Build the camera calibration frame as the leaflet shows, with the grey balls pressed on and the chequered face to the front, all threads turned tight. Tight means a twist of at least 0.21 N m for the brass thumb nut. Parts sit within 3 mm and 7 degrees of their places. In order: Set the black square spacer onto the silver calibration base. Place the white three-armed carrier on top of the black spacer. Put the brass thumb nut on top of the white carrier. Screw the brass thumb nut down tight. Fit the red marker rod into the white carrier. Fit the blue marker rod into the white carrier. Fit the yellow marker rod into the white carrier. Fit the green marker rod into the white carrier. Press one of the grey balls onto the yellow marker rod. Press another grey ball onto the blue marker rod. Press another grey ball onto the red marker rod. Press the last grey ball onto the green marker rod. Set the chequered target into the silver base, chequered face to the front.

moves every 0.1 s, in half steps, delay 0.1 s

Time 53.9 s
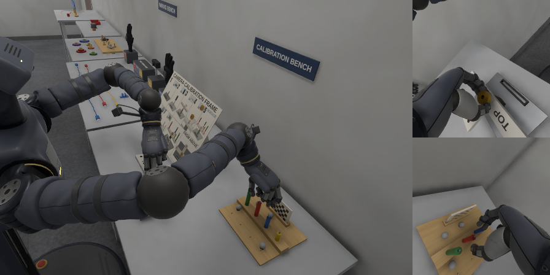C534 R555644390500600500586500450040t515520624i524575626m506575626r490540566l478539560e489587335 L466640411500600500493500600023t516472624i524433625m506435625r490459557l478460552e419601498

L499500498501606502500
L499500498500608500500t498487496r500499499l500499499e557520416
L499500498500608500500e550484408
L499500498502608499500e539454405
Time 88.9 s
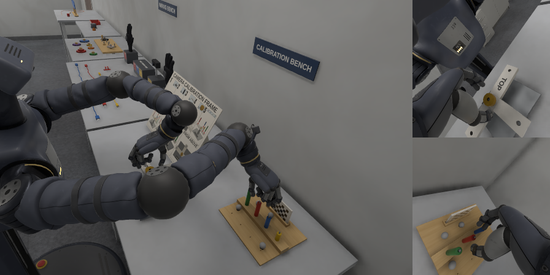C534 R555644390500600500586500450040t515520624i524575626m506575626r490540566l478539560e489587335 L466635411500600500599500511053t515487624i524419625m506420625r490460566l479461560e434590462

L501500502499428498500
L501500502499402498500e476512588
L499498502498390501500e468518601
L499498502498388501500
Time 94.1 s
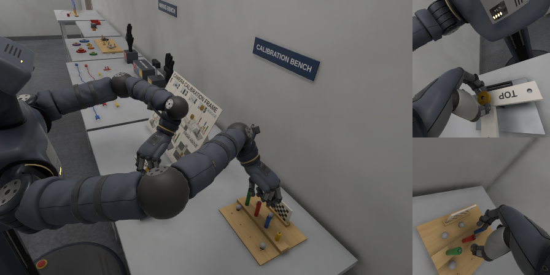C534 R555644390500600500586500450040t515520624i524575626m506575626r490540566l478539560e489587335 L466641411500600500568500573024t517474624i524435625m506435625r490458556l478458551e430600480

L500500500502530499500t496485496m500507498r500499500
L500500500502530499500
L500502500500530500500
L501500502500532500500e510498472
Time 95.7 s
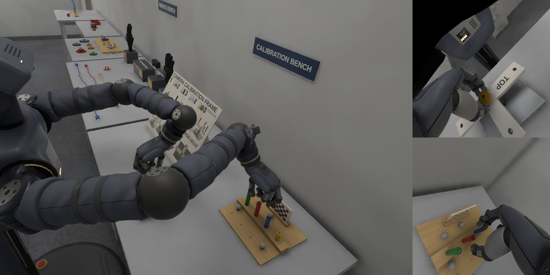C534 R555644390500600501586500450040t515520624i524575626m506575626r490540566l478539560e489587335 L466641411500600500595500531024t513473624i524433626m505436625r490457556l478458551e435599468

L499496504500434500500t500503500i499497500m500498500e481494556
L499498502500412500500t500504500i500496500m500497499
L499500502500398500500t501504500i500496500m500494499r500501504l500501503e457486588
L500500500498392501500m501494499
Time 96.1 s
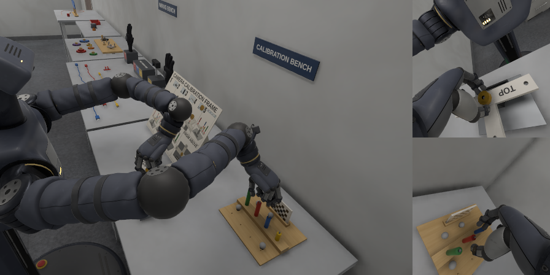C534 R555644390500600500586500450040t515520624i524575626m506575626r490540566l478539560e489587335 L466641411500600501562499578033t513477624i524428626m505431625r490457557l478459551e429597482

L500498500498390499500t501501500m501496500r500502507l501502506e440464580
L498498501498390499500t501500500m501499500r500500504l501501503
L498498499498390499500r500499503e432422545
L499498498498396499500r500500502l500500502
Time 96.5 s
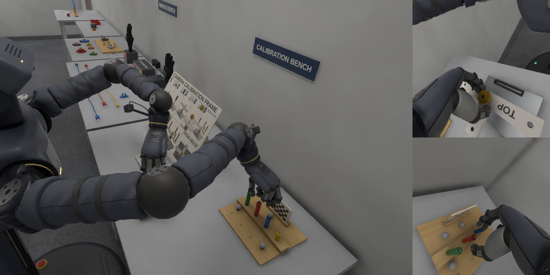C534 R555644390500600500586500450040t515520624i524575626m506575626r490540566l478539560e489587335 L466641412500600501488499599036t515478624i523427626m507427625r490458563l478461556e416587496

L499498498498402499500e437376479
L499500498498418499500
L498504499498442501500r500501501l501500502
L498506499498466501500
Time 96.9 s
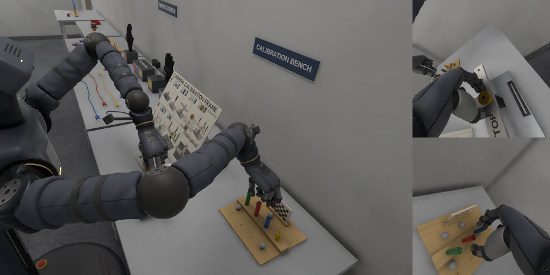C534 R555643390500600500586500450040t515520624i524575626m506575626r490540566l478539560e489587335 L466641411500600500435500576036t515478624i523427626m507427625r490459565l478461558e405564488

Lr500501501
L501500502500496500500
Lr500500501
hold
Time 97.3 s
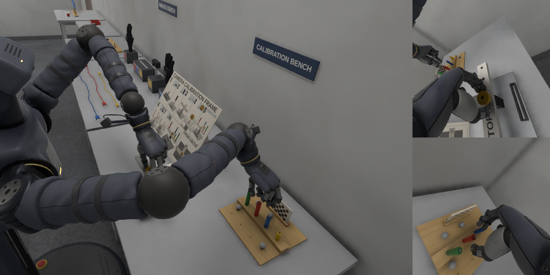C534 R555644390500600500586500450040t515520624i524575626m506575626r490540566l478539560e489587335 L466641411500600500430500571036t515478624i523427626m507427625r490460566l479461560e404560486

L499500498500502500500t500496500i500506499m500504500
L500500500500504500500
L500500500500504500500t500496500i500505500m500504500
L500498500500504500500t500501500i500503500m500504500
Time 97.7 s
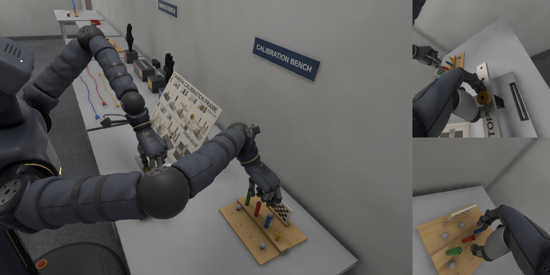C534 R555644390500600500586500450040t515520624i524575626m506575626r490540566l478539560e489587335 L466642411500600500431500572029t515475624i523433625m507431625r490460566l479461560e404561487

L500498500500506500500i500504500m500504500e501506504
L500500500500508500500i501500500m500504501
L501500502500514500500i500499500m500504500
L499500502500520500500t500496500i500502500m500501500
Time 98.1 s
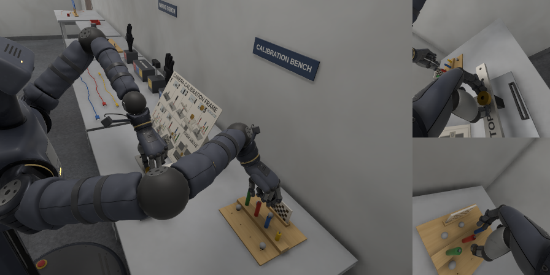C534 R555644390500600501586500450040t515520624i524575626m506575626r490540566l478539560e489587335 L466641411500600500436500577028t515477624i524434625m507435626r490460566l479461560e405564489

L499500502500524500500t501489498i499506499m499503498r500500498l500500498
L498502501500524500500t501486497i499508498m499505497r500500497
L500500500500522500500m500506497r500500497l501500497
L499500498500522500500t500487497i499509498m500507498r500500497
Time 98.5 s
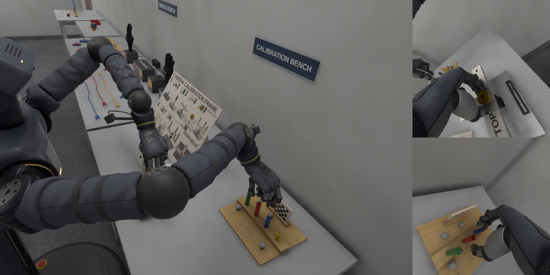C534 R555644390500600500586500450040t515520624i524575626m506575626r490540566l478539560e489587335 L466641411500600500450500587024t516474624i524434625m506436625r490460563l479461557e409573494

L499500498500522500500r500500497l501500498
L498500499500522500500t499485496i499510497r500500497l500500498
L498500501500520500500t499483496m500506498r500500497l500500498
L496500499500520500500t499482495i498511497l500500498e510522505
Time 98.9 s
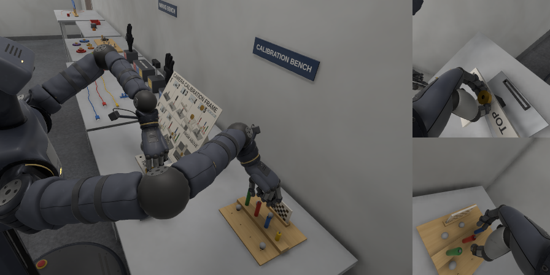C534 R555644390500600500586500450040t515520624i524575626m506575626r490540566l478539560e489587335 L467641411500600500464500593023t516473624i524435625m506437625r490460560l479461555e412580496

L496500499500522500500r500499497l500499498
L496500499500522500500l500499498
L496500499501522502500t498483495i499513496l500499498
L496500499501522502500
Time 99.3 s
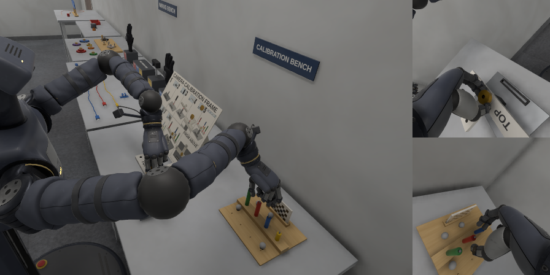C534 R555644390500600500586500450040t515520624i524575626m506575626r490540566l478539560e489587335 L467641411500600500478500598022t517473624i523434626m506438625r490459557l479459552e414585497

L496500499500524500500t497483495r500499499l500499499
L494500500500524500500e513516494
L494500500500522500500
L494500500500522500500t495483495r499499499
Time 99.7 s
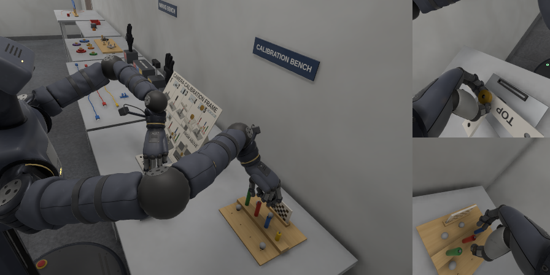C534 R555644390500600500586500450040t515520624i524575626m506575626r490540566l478539560e489587335 L467641411500600500494500600022t517473624i523434626m506438624r490458556l478459551e417589496

L494500500501524502500
L494500500502524501500
L494500500502524499500
L494500500500524500500
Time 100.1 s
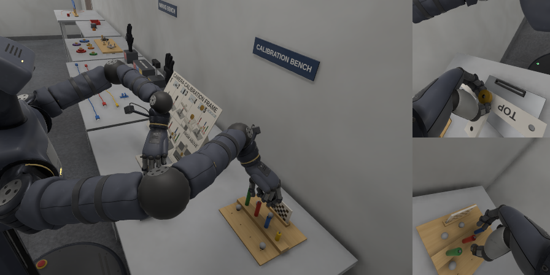C534 R555644390500600500586501450040t515520624i524575626m506575626r490540566l478539560e489587335 L467641411500600500510500600022t517473624i523433626m505439624r490458556l478458551e420593494

L492500500501524502500t494483495m501503499r500499500
L492500500501524502500e511504486
L492500500500524500500
L492500500502524499500t493483495i499515496
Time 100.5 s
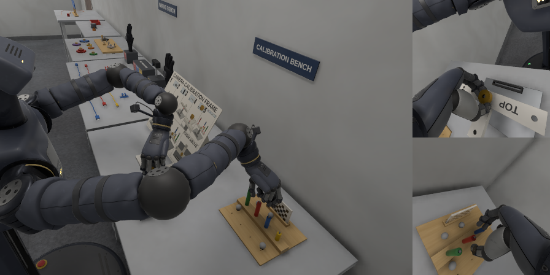C534 R555644390500600500586501450040t515520624i524575626m506575626r490540566l478539560e489587335 L467641411500600499525501597022t517473624i523433626m506439624r490457556l478458551e422595492

L492500502502528501500
L492500502502534501500
L492500502500530500500t492483494m501502499
L491500505501518502500t498485495i499516495
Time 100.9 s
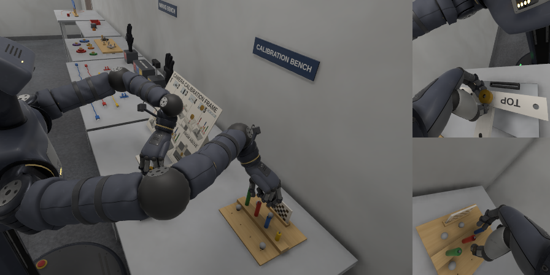C534 R556644390500600501586501450040t515520624i524575626m506575626r490540566l478539560e489587335 L467641410500600499543501590018t509470623i524433626m506441624r490457556l478458551e426597487

Lt503485496i498518494m500503499
hold
L491500505502502499500t505485496
hold
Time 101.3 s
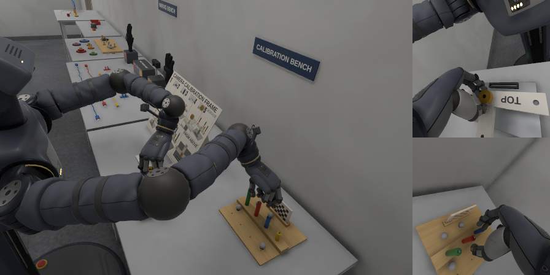C534 R555644390500600501586501450040t515520624i524575626m506575626r490540566l478539560e489587335 L467642410500600499546501589017t509470623i525434626m506441624r490457556l478458551e426598487

Lt506484496m501502500
R497506503t500505500i500493500m500494500
R497522503 Lt507484496i497518495
R497536503i500493500m500494500
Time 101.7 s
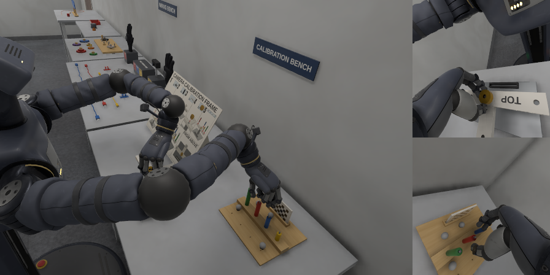C534 R555646390500600501586501450032t516523624i524569626m506570626r490540566l478539560e489588335 L467641410500600499546501589017t509470623i525434626m506441624r490457556l478458551e426598487

R497544503t499504500i500493500m500494500 Lt508484495i497518494m500502499
R497538503t499504500i500493500m500494500
R496526501t500504500i500493500m500494500 Lt509483495
R496512501t500505500i500493500m500494500
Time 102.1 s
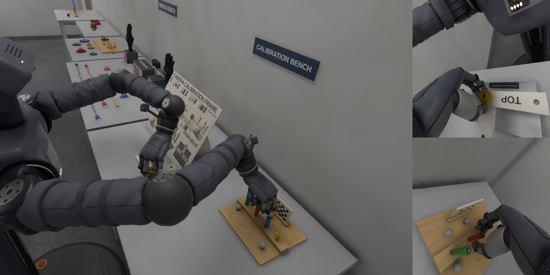C534 R555654390500600500586501450020t515527624i524561626m506563626r490540566l478539560e490591335 L467641410500600499546501589017t510470623i525434626m506442624r490457556l478458551e426598487

R497504503t500505500i500493499m500494499
Rt500505500i500492499m500494499
Rt500505500i500494500m500495500 Lt510483496i496519494m500501500
Rt500500499i499499500m500496501
